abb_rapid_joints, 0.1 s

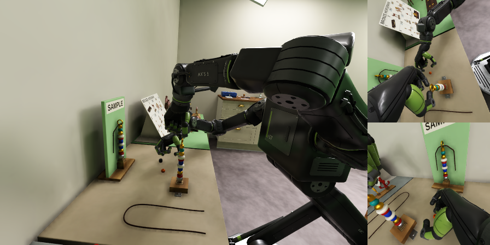R joints 42 44 -43 109 67 -49 56, 509 -69 76, -8 77 -63, 99 10 0, 25, tips 16 19 107, 16 75 108, 6 44 74, -10 40 66, -22 39 60. L joints 121 23 -108 88 123 -67 -15, 467 33 196, -8 27 -96, -28 92 29, 4, tips 18 -33 106, 18 -61 108, 6 -43 74, -10 -40 66, -22 -39 59. Torso joints 296. Base. Camera 494 584 408, -5 -96 -26, -100 4 6
T_ROB_R: MoveAbsJ [42.2,43.6,-42.5,108.6,67.3,-48.8,56.5], vmax, fine, tool0;
T_ROB_R: g_MoveTo 24.8;
T_ROB_R: Set_thumb [15.9,19.2,106.6];
T_ROB_R: Set_index [16.3,74.6,107.6];
T_ROB_R: Set_middle [6.0,43.5,74.1];
T_ROB_R: Set_ring [-10.1,40.5,66.0];
T_ROB_R: Set_little [-21.7,39.2,59.7];
T_ROB_L: MoveAbsJ [120.7,22.6,-107.9,87.6,123.0,-66.7,-14.7], vmax, fine, tool0;
T_ROB_L: g_MoveTo 4.1;
T_ROB_L: Set_thumb [17.6,-33.0,106.4];
T_ROB_L: Set_index [17.9,-60.9,108.2];
T_ROB_L: Set_middle [6.4,-43.3,74.4];
T_ROB_L: Set_ring [-9.6,-40.4,66.4];
T_ROB_L: Set_little [-21.7,-39.4,59.4];
Set_torso [296.2];
Set_base [0.0,0.0,0.0];

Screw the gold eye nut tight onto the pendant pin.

T_ROB_R: g_MoveTo 25.0;
T_ROB_R: Set_thumb [15.8,19.3,106.6];
T_ROB_R: Set_index [16.4,75.4,107.7];
T_ROB_R: Set_middle [6.2,43.8,73.8];
T_ROB_R: Set_ring [-10.1,40.5,66.1];
T_ROB_R: Set_little [-21.5,39.3,59.7];
T_ROB_L: MoveAbsJ [128.6,21.8,-116.7,93.8,119.0,-59.2,17.2], vmax, fine, tool0;
T_ROB_L: Set_thumb [17.7,-33.2,106.8];
T_ROB_L: Set_index [18.5,-61.2,108.2];
T_ROB_L: Set_middle [6.3,-43.5,74.6];
T_ROB_L: Set_little [-21.5,-39.4,59.5];
Set_base [0.0,0.2,0.0];
